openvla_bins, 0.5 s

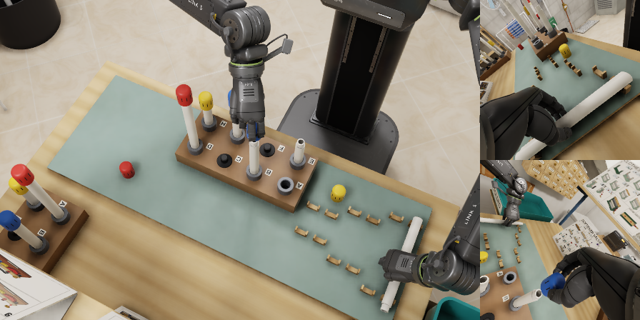R 30 -67 1011, 2 46 89, 4 89 -46, 23, tips 12 21 104, 21 56 105, 5 57 105, -9 35 47, -18 35 43. L 350 238 1127, 21 43 88, 88 31 -36, 16, tips 13 -24 105, 20 -52 106, 5 -53 105, -9 -35 47, -18 -35 43. Base. Camera 1155, -3 -46 -89

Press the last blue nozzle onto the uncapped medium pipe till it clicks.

128 130 132 128 128 128 25 128 128 128 128 128 128 128 128 128 128 128 128 128 128 128 128 128 128 128 128 128 6 128 128 128 128 128 128 128 128 128 128 128 128 128 128 128 128 128 128
